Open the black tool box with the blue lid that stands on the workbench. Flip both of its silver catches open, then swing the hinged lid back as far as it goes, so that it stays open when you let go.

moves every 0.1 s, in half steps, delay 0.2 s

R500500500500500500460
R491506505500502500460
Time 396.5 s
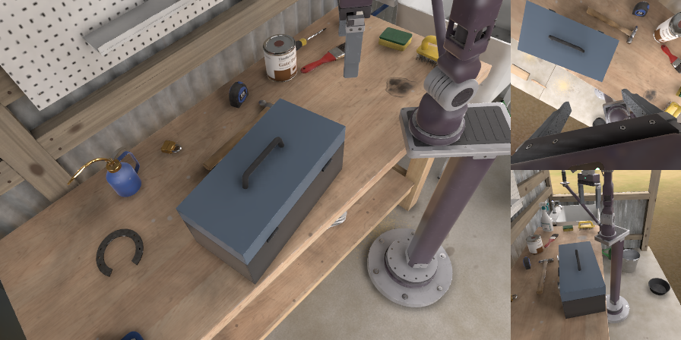C554 R529616394500600500507500600110e584575407

R473516514500508500460
R449532523500514500500
R427546530500518500500
R412556539502522501500
R403562544502524501500
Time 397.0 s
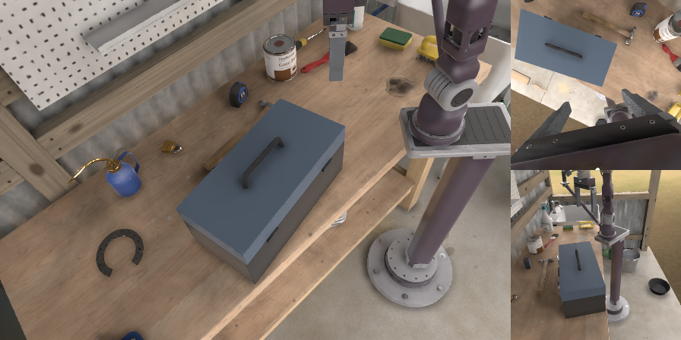C554 R522621398501600500514500599110e581575406

R400570544500526503469
R402574545500528503500
R405578545500528503500
R407582542502526501500
R412590539502526501500
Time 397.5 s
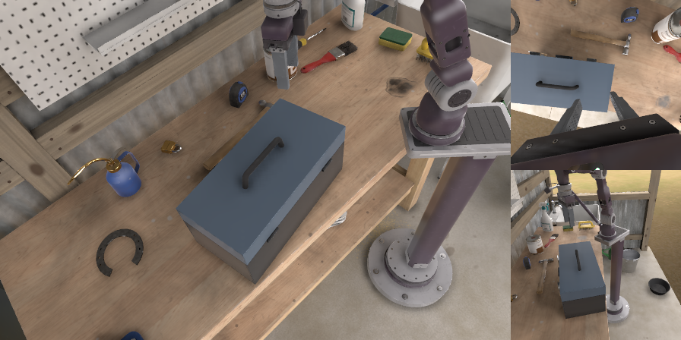C554 R496640409501600499537500593062e557582404

R418596535502526504500
R432598531502526504500
R449596523500524503500
R467584514502520501500
R482566506500514503500
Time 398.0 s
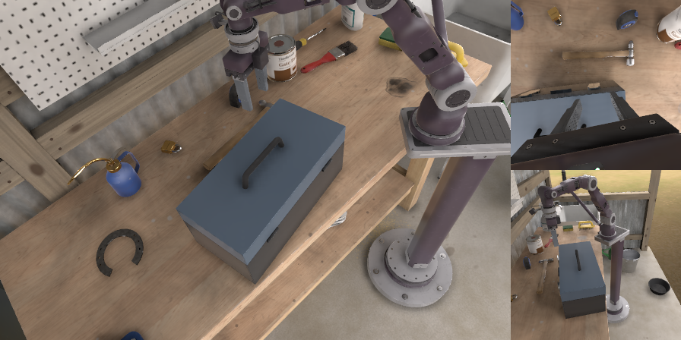C554 R478663418501600500557500582062e538593406

R493540502500508503500
hold
hold
hold
hold
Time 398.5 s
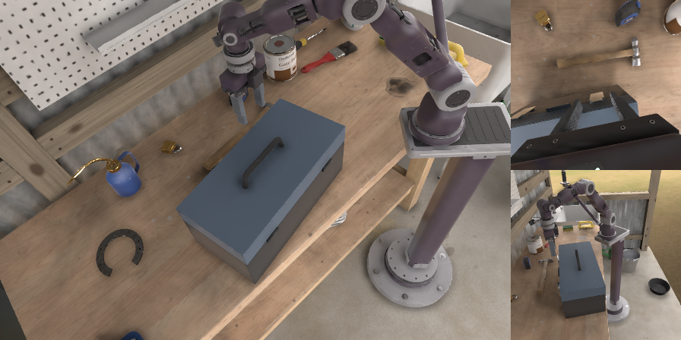C554 R475673419500600500562500578062e535595405

R501520498
R504540495
R507552495
R507552495
R505546497
R504538495
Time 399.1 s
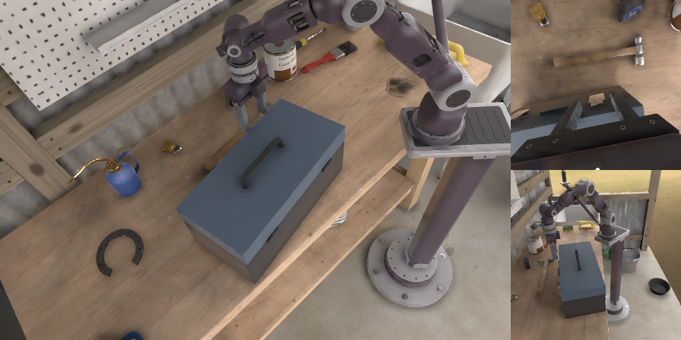C554 R476682418500600500562500578062e534596404

R503522497
hold
hold
R500500500500500500468
hold
hold
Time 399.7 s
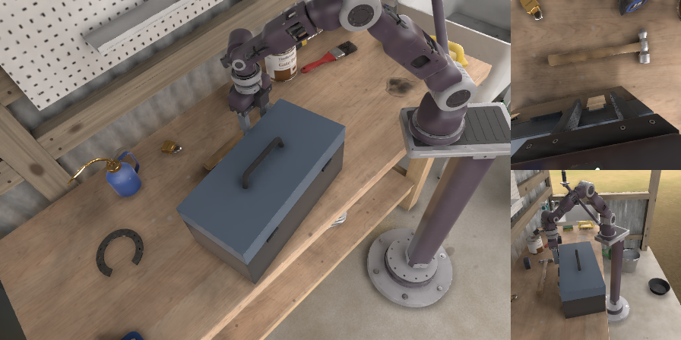C554 R477687417500600500562500578062e533597404

hold
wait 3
R497504503
R495510506
R488514511
R480518517
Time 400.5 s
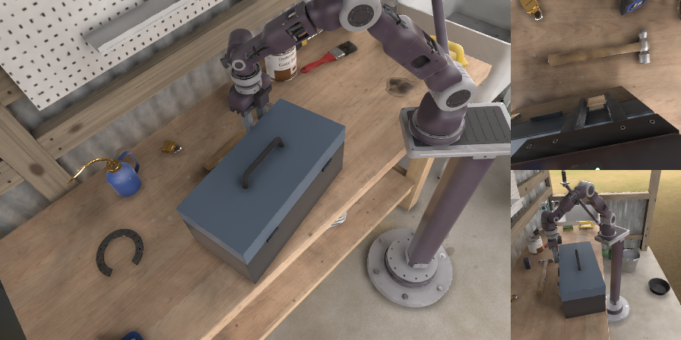C554 R477687417500600500562500578039e533597404

R474526522
R472536524
R475546521
R481554516
R491558508
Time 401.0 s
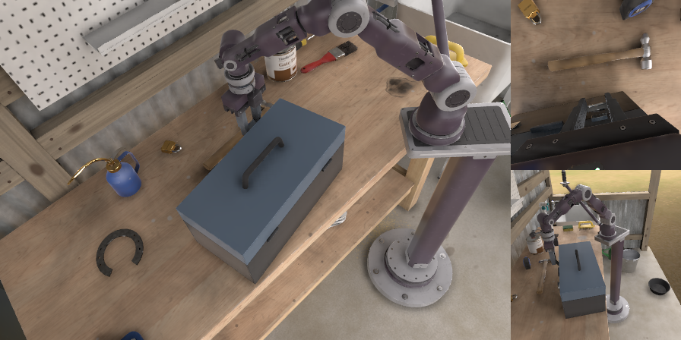C554 R472691421501600499562500578040e527603407

R499554502502500501522
R504538498
R504520498
hold
hold
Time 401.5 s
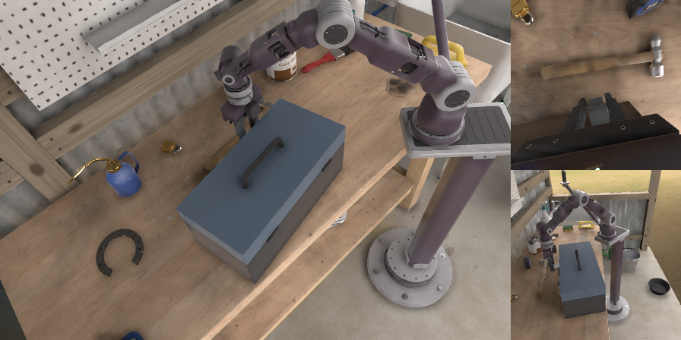C554 R470701423500600500562500578040e524607407

hold
hold
hold
R498478496
R494454492
R481434476499500504500
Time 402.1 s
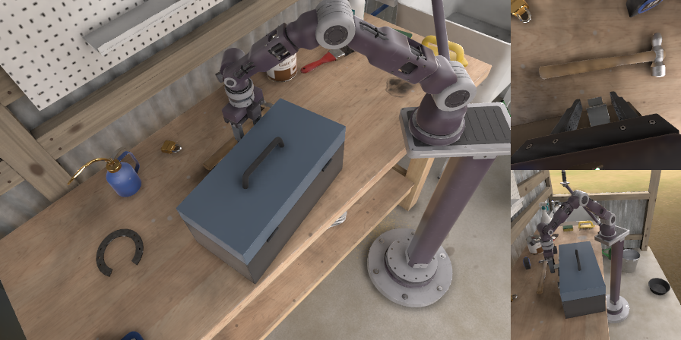C554 R470701422500600500562500578062e524607407

R467426459496500507500
R452434439495500512500
R439448423493498515500
R433466415494498516500
R430476410493498518500
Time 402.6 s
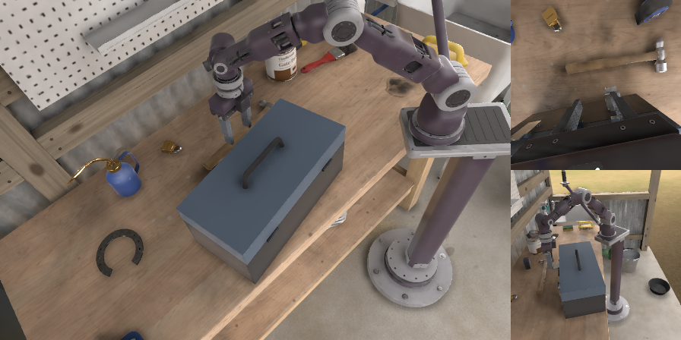C554 R463686413494600498562505578062e526604404

R430484407493500518500
R430488407493500518500
R434494411493498518500
R440496413493498518500
R451498428494500513500
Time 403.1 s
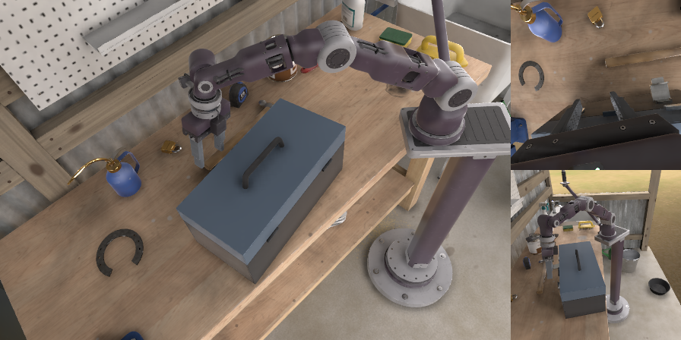C554 R444680388479597492559519578062e520615394

R466498448495500509500
R481500473
hold
hold
R500500500
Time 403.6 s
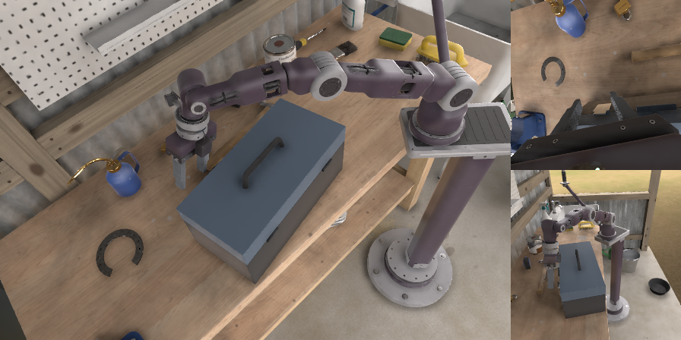C554 R437680377473596490558525578062e517624389

hold
hold
hold
R512514489495500496500
R522528480491500489500
R525534479489500488500
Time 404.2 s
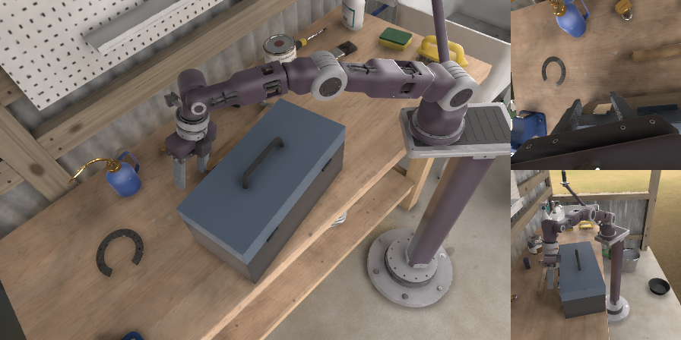C554 R437680377473596489558525578062e517622389

R519532487492500488500
R509522492494500492500
hold
hold
R502498501500500500468
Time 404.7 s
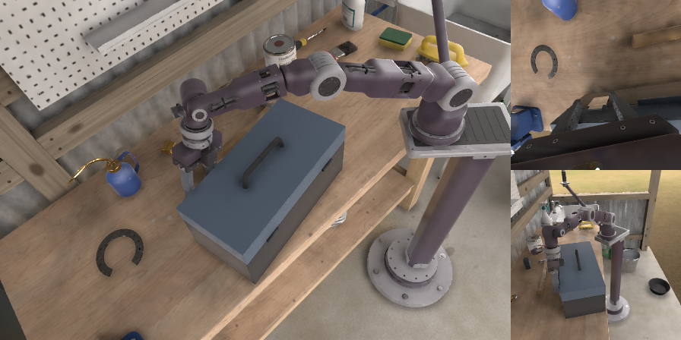C554 R441687373481596482560526576062e516624390

hold
R500500500
hold
hold
hold
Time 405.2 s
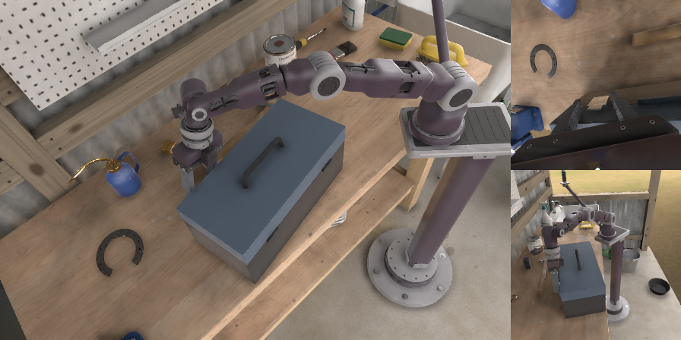C554 R442687373481596482560526576056e516624390

hold
R496504502499498504500
R492508504500498506500
R484512510505500509500
R476518516508500515500
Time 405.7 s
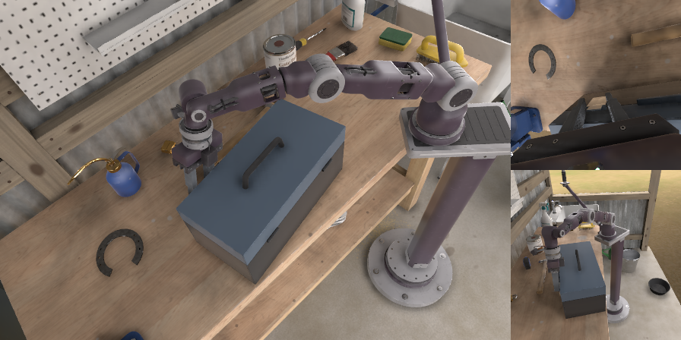C554 R442687373481597483559525576043e516624389

R472526521508500515500
R468538523507498511500
R475550518
R483560514
R493562505498498496500
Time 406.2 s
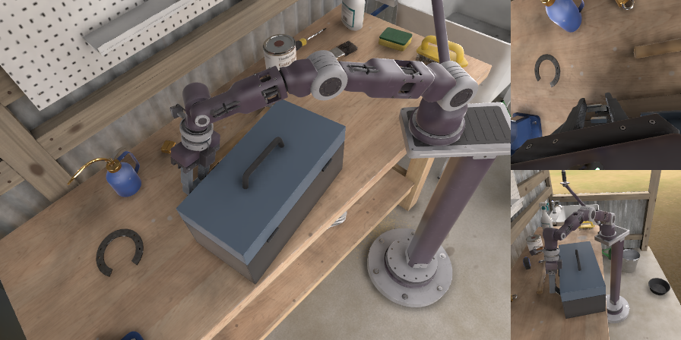C554 R436689377472595488558526577041e517624389

R500554500498498493522
R503534497497498495500
R503518497498498496500
hold
hold
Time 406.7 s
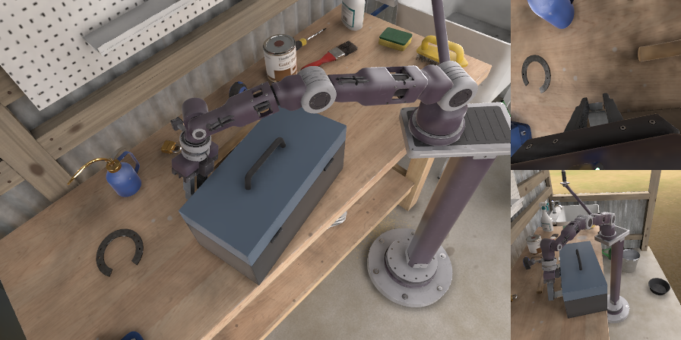C554 R434702379475596486558526577037e512634391

hold
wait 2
R503478503
R505452507
R513426516
R522412524
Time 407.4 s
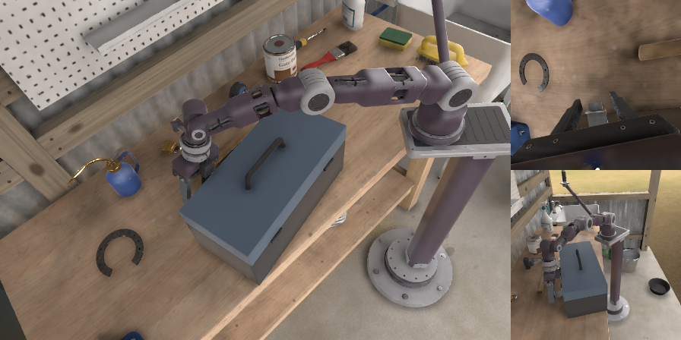C554 R434701379476596486558525577061e512633391

R531404534
R539404538498498499500
R544414537494480500500
R547426531490460499500
R550436524486442498500
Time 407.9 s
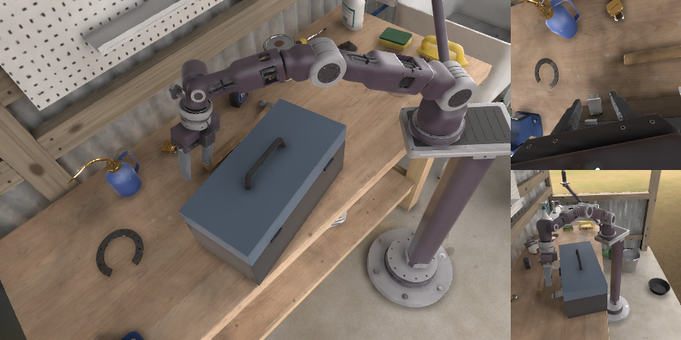C554 R441677386476596485557526578061e520614398

R554442519483432499478
R560448516482428500500
R565454510482428500500
R574462502480428499500
R579474493480426499500
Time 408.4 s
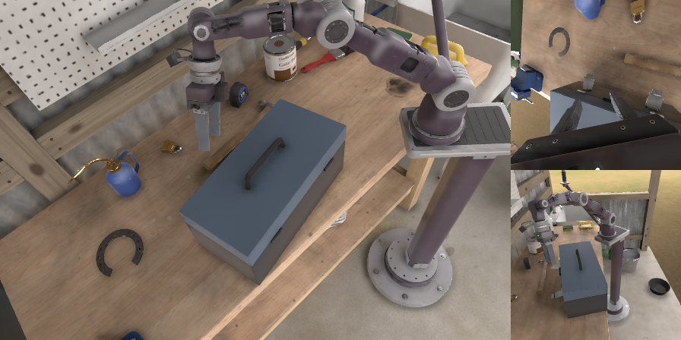C554 R455662392489592463511538592061e523608412

R582490483480426499500
R583502476481426497500
R580514473483428499500
R572522474483434499500
R556522480486448498500
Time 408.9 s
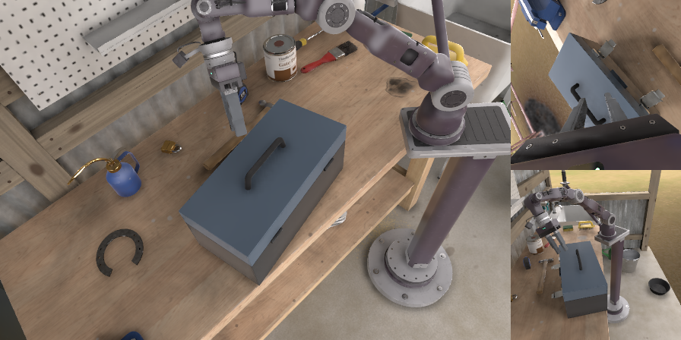C554 R474658388517585450457552574039e525607417

R538516485490462499500
R519508493496478499500
R508504496
hold
hold
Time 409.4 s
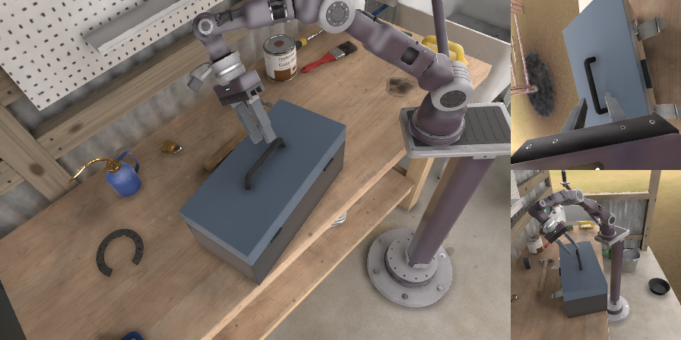C554 R485662385534581452435557550039e524608416

hold
R506514492
R514528483
R517534480
R514530483500500500469
R509518489
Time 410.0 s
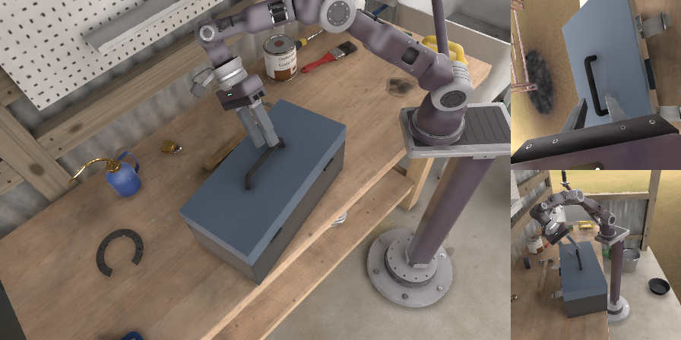C554 R487665382535581452435557550039e525606416

hold
hold
hold
hold
R500498500
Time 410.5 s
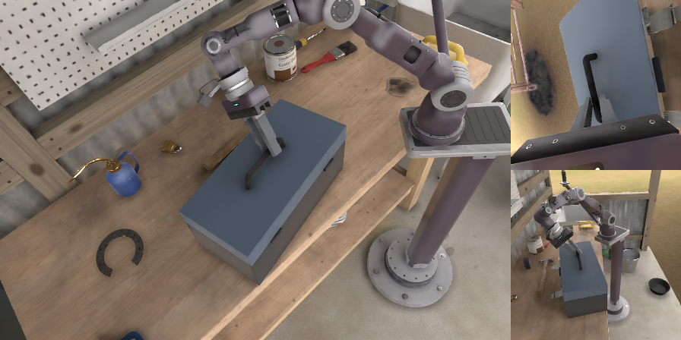C554 R488668380535581452435557550013e526605416

R505492497505500507494
R512482492511500515500
R521472484518500525500
R529468478522500529500
R536466473525500532500
R543466468527500536500
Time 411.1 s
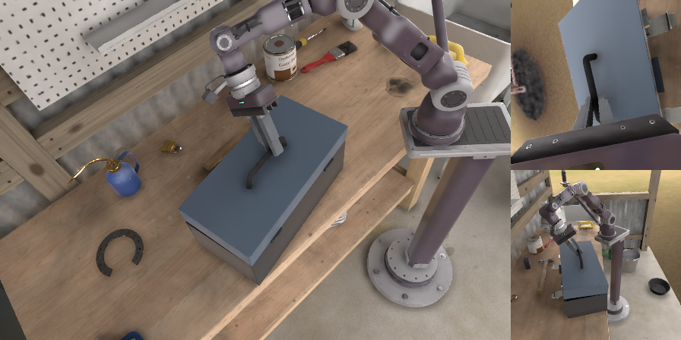C554 R491665378523589460428543555013e538593411

R547470463530498539500
R551476462532498540500
R553484461532498540500
R555490460532498540500
R558500460532498540500
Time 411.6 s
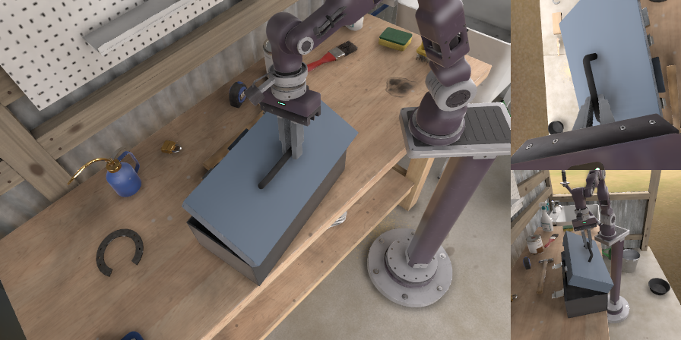C554 R501659370489598486421500561014e568578402

R558508460533498538500
R556518461532498537500
R552526463532498537500
R548534467532500537500
R543538471531500534500
